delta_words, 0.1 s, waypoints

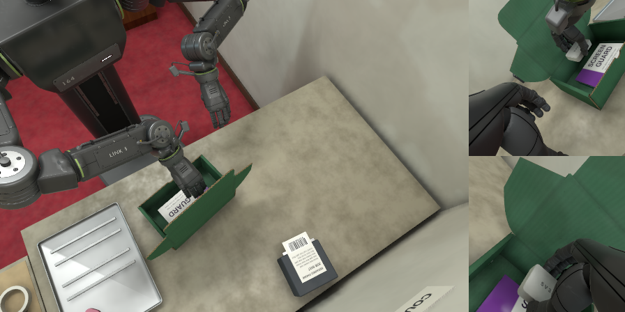R -90 825 273, 4 100 -4, 69 -6 -72, 37, tips 13 13 104, 17 63 105, 4 63 105, -10 63 102, -23 59 92. L -45 777 467, 0 100 0, -42 0 91, 60, tips 13 -3 105, 18 -76 106, 3 -76 105, -11 -76 102, -23 -75 91. Base. Camera 950, 2 92 40, 100 -3 0

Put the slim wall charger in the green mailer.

R down 9 close 14t500515497i500491498m500495498r500498500l500500500 L right 0 tipaway 0i500500500m500500500r500500500 B500500500
